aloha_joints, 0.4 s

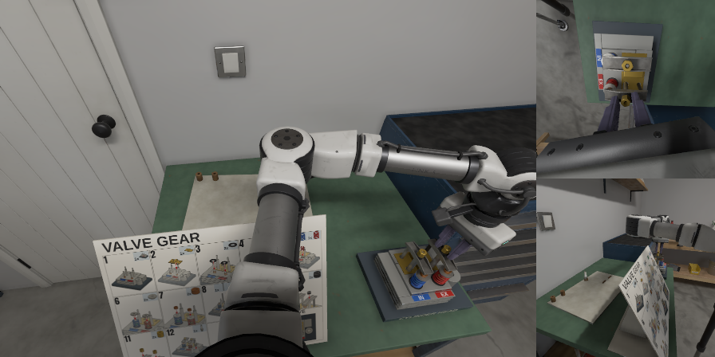R joints 9 94 87 103 -94 -91 143, 489 -438 157, 0 0 -100, 96 27 0, 22. Torso joints 683. Base. Camera 251 -11 657, 71 -10 -70, -13 -99 0
[0.155, 1.634, 1.526, 1.795, -1.638, -1.597, 2.487, 0.20, 0.683, 0.000, 0.000, 0.000]

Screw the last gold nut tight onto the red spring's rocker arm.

[0.155, 1.638, 1.530, 1.795, -1.640, -1.594, 2.002, 0.20, 0.684, 0.000, 0.000, 0.000]
